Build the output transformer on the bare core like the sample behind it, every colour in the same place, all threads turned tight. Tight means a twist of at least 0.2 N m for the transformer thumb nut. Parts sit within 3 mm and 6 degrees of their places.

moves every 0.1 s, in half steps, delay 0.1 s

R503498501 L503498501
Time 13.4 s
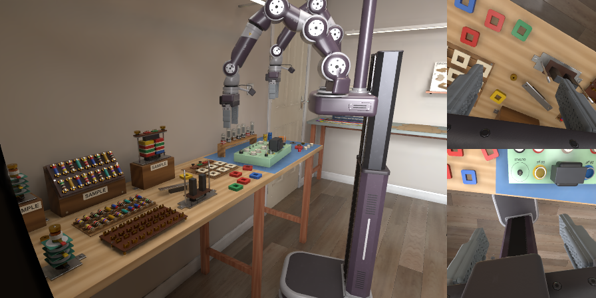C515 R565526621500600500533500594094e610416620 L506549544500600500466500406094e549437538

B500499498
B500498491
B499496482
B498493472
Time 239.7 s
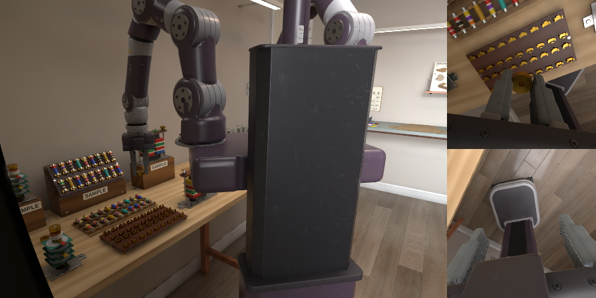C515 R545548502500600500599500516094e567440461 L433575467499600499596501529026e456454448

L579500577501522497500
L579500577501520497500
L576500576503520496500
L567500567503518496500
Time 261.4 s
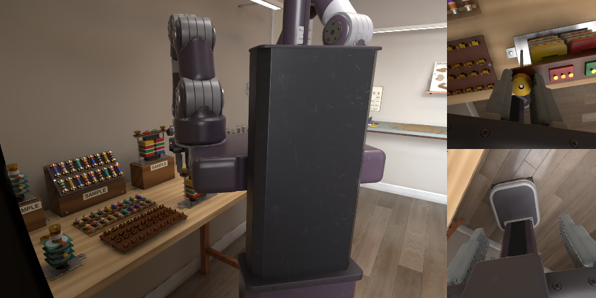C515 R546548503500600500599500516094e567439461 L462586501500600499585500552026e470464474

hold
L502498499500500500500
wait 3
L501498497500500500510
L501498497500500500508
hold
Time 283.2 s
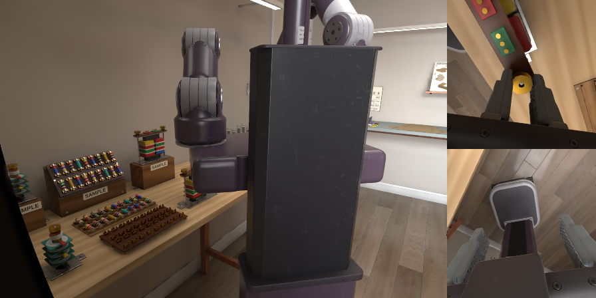C515 R546548503500600500599500516094e567439461 L484585530501600500479500598025e484473486

L499498498502608499500
L499498498502608499500
L499498498503608501500
L499498498503608501500
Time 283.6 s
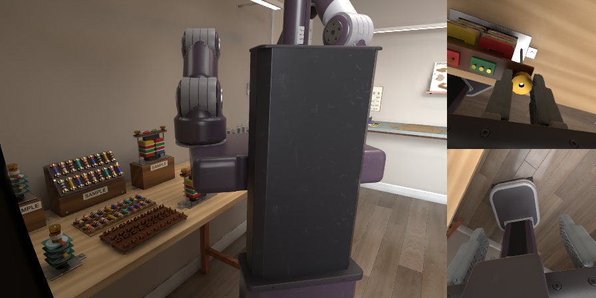C515 R546548503500600500599500516094e567439461 L484585530501600500557500582025e484473486

L499498498502602499500
L499498498500564500500
hold
hold
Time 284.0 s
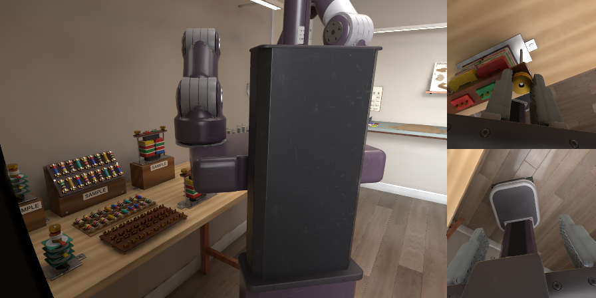C515 R546548503500600500599500516094e567439461 L484585530500600500596500528025e484473486

hold
L499498498500500500510
L499498498500500500509
hold
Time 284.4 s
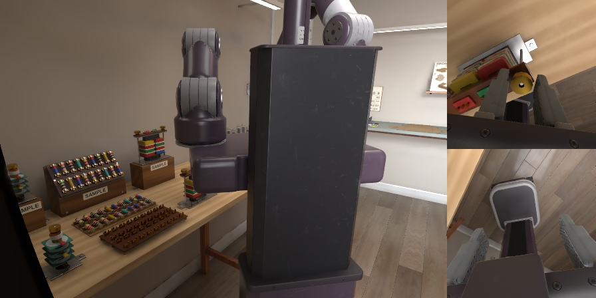C515 R546548503500600500599500516094e567439461 L484585530500600500596500526035e484473486

hold
L501498497501476502500
L501498497501432502500
L501498497502402499500
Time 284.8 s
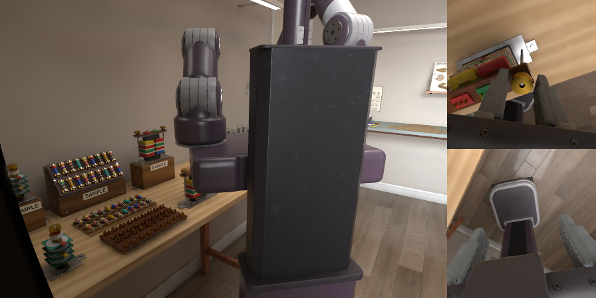C515 R546548503500600500599500516094e567439461 L484585530500600500592500540034e484473486

L501500497502392499500
L499500498500392500500
L500498500500392500500
L502498499500392500500
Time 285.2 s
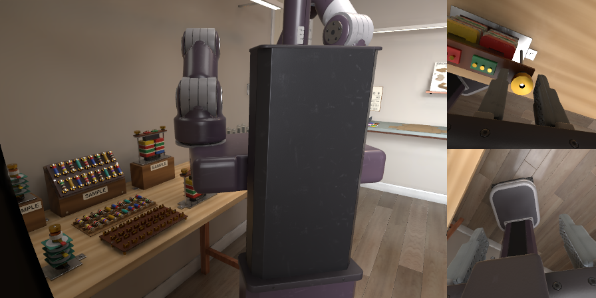C515 R546548503500600500599500516094e567439461 L484585530500600501534500594034e484473486

L501498497500392500500
L501498497500392500500
L501498497500392500500
L499500498500392500500
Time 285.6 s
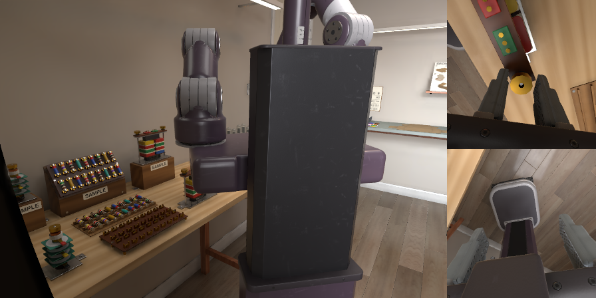C515 R546548503500600500599500516094e567439461 L484585530499600500454499589034e485473486

L499500498502392499500
L501498497502392499500
L501498497499392498500
L501498497499392498500
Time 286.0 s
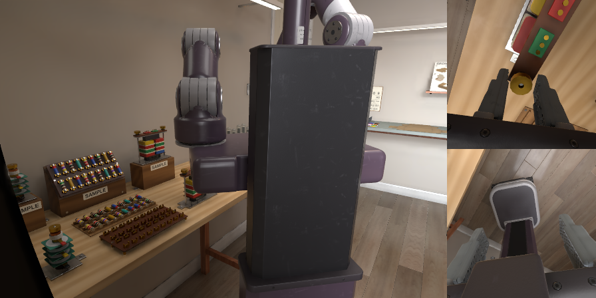C515 R546548503500600500599500516094e567439461 L484585530499600501407499536034e485473486

L499498498500394500500
L500500500502394499500
L502500499502392499500
L501498497500392500500
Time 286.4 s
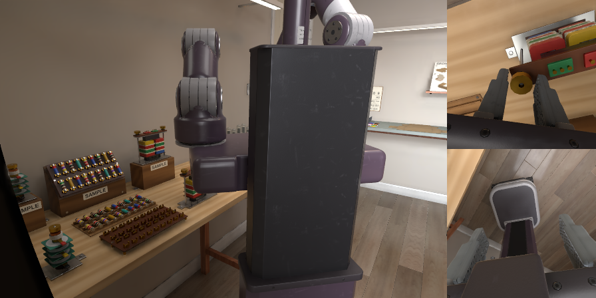C515 R546548503500600500599500516094e567439461 L484586530500600501415500448034e484473486

L501498497500392500500
L501498497500392500500
L499498498502392499500
L499498498502392499500
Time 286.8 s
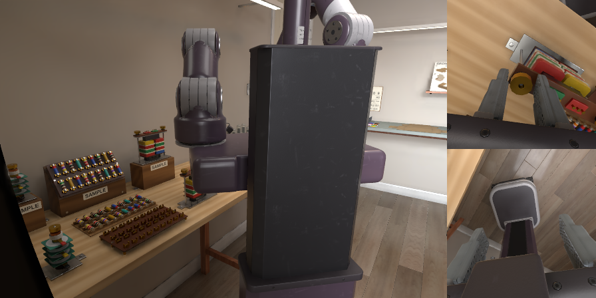C515 R546548503500600500599500516094e567439461 L484586530500600500480500402034e485473486

L501500497500392500500
L501500497500392500500
L502498499502392499500
L499498498502392499500
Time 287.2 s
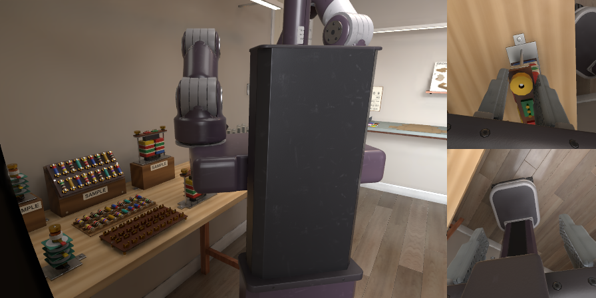C515 R546548503500600500599500516094e567439461 L484586530500600500559500419034e485473486

L499498498500392500500
L501498497500418500500
L502498499500460500500
hold
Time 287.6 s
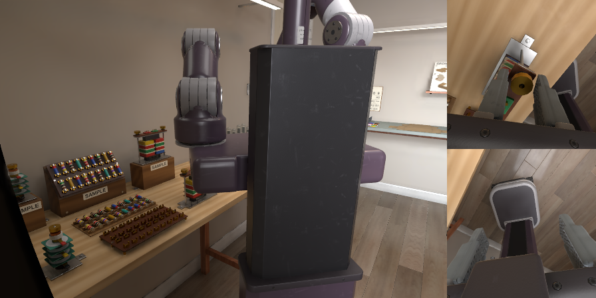C515 R546548503500600500599500516094e567439461 L484586530500600500596500474034e484473486

hold
L499498498500502500481
hold
hold
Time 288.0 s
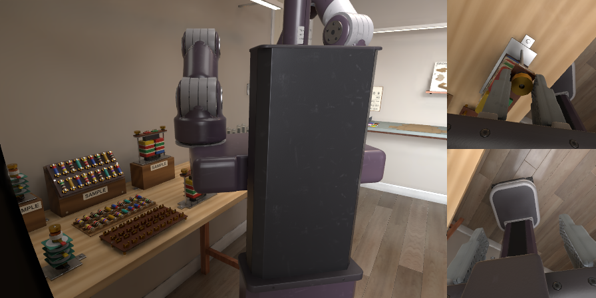C515 R546548503500600500599500516094e567439461 L484586530500600500597500475025e484473486

hold
L499498498500524500500
L499498498500568500500
L499498498500598500500
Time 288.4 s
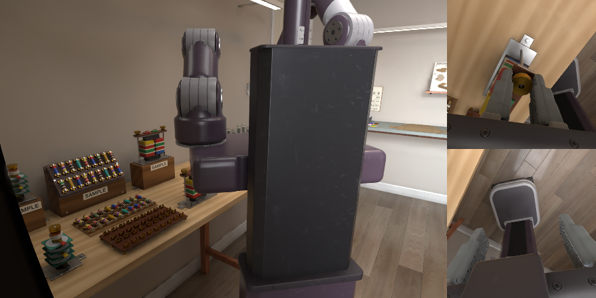C515 R546548503500600500599500516094e567439461 L484586530500600500595500468025e484473486

L499498498500608500500
L499498498500608500500
L499498498500608500500
L499500498500608500500
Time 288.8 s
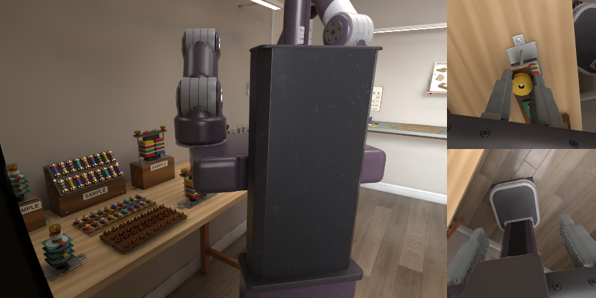C515 R546548503500600500599500516094e567439461 L484586530500600500536500407025e484473486

L499500498500608500500
L499500498500608500500
L499498498500608500500
L499498498501608502500
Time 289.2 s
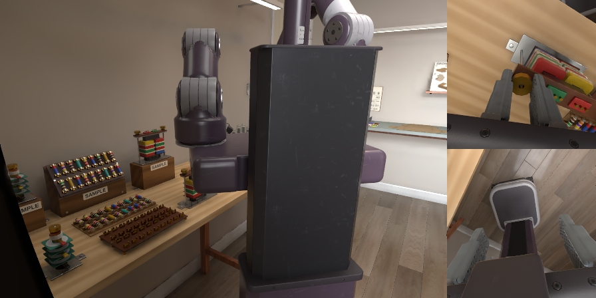C515 R546548503500600500599500516094e567439461 L484586530500600500456500410025e484473486

L499498498501608502500
L499498498500608500500
L499498498500608500500
L499498498501608502500
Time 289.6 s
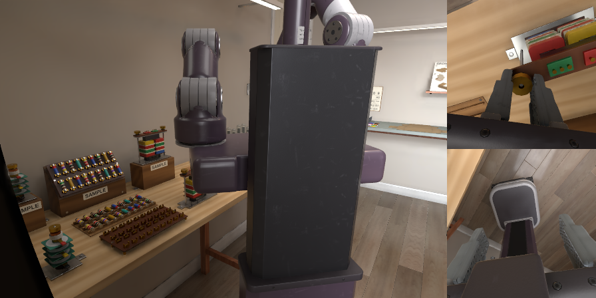C515 R546548503500600500599500516094e567439461 L484586530500600500404500472025e484473486

L499498498501608502500
L499498498500608500500
L499498498501608502500
L499498498501608502500
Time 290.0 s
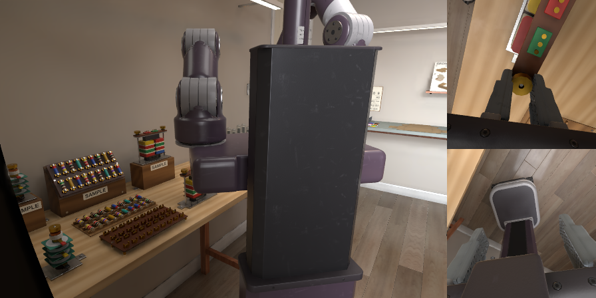C515 R546548503500600500599500516094e567439461 L484586530500600500414500551025e484473486

L499498498501608502500
L499498498501608502500
L499498498501608502500
L499498498501608502500
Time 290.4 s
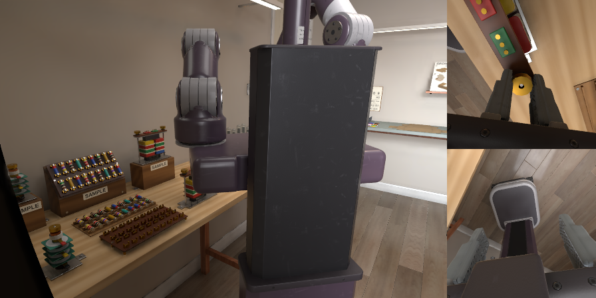C515 R546548503500600500599500516094e567439461 L484586530501600500469500595025e484473486

L499498498501608502500
L499498498501608502500
L499498498501608502500
L501498497501608502500
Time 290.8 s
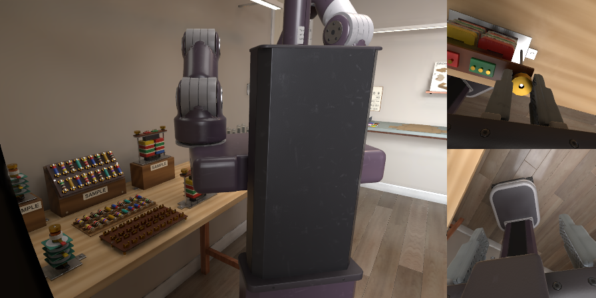C515 R546548503500600500599500516094e567439461 L484586530500600500557500582025e484473487

L501498497500608500500
L501498497500584500500
L499498498500540500500
hold
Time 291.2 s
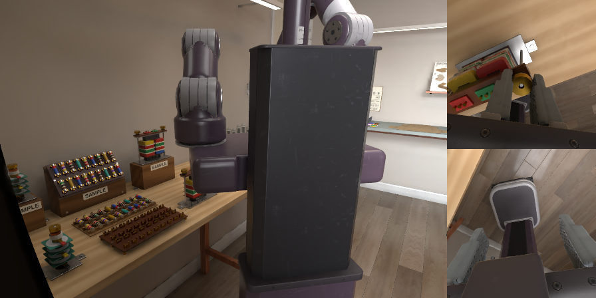C515 R546548503500600500599500516094e567439461 L484586530500600500596500528025e485473486

hold
hold
L499498498500498500510
L499498498500500500509
hold
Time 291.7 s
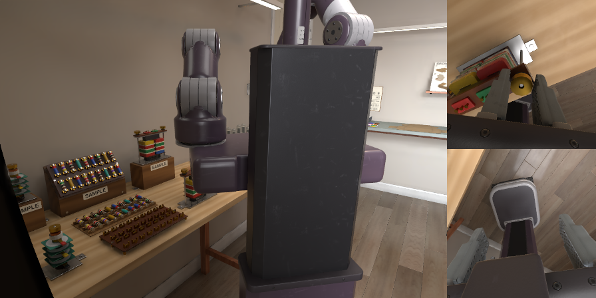C515 R546548503500600500599500516094e567439461 L484586530500600500596500527035e484473487

hold
L501500497500474500500
L501500497500430500500
L501498497500402500500
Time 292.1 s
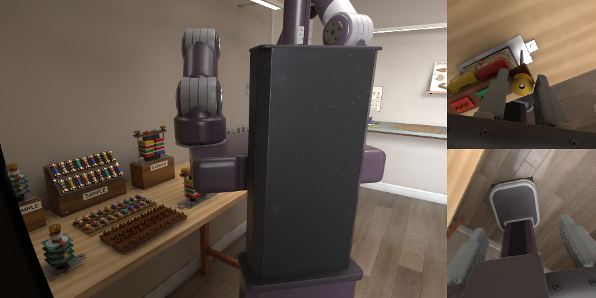C515 R546548503500600500599500516094e567439461 L484586530500600500594500534034e484473487

L501498497500394500500
L501498497500392500500
L501498497500392500500
L501498497500392500500
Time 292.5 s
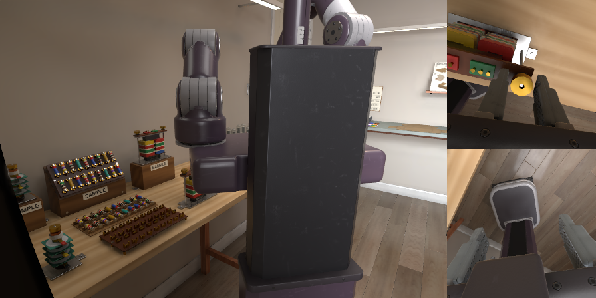C515 R546548503500600500599500516094e567439461 L484586530500600500543500590034e484473487

L499498498500392500500
L499498498500392500500
L501498497500392500500
L501500497500392500500
